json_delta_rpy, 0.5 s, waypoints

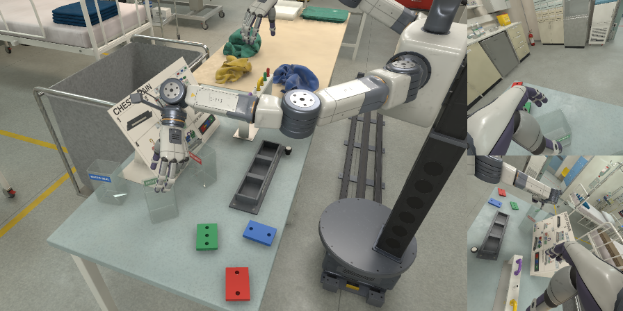R 539 210 351, 0 0 -100, 16 99 0, 96, tips 15 -12 123, 21 106 124, 4 106 125, -13 107 122, -28 104 102. L 487 789 155, 22 36 -90, 85 -52 0, 78, tips 15 0 125, 24 -93 126, 6 -93 125, -10 -40 66, -22 -39 60. Camera -31 1167 724, 45 -63 -63, -81 -59 0

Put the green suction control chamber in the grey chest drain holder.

{"right": {"position": {"x": 0.2, "y": 0.1, "z": -0.1}, "thumb": {"thumb_x": -0.1, "thumb_y": 0.0, "thumb_z": 0.0}}, "left": {"position": {"x": 2.5, "y": 0.2, "z": -32.4}, "rotation": {"roll": -0.4, "pitch": -0.3, "yaw": -0.3}, "grip": 0.66, "thumb": {"thumb_x": 0.0, "thumb_y": -7.3, "thumb_z": 0.0}, "index": {"index_x": 0.0, "index_y": 7.5, "index_z": 0.0}, "middle": {"middle_x": 0.2, "middle_y": 9.4, "middle_z": 0.0}, "ring": {"ring_x": -0.1, "ring_y": -0.1, "ring_z": -0.3}, "little": {"little_x": 0.5, "little_y": 0.7, "little_z": -0.5}}}
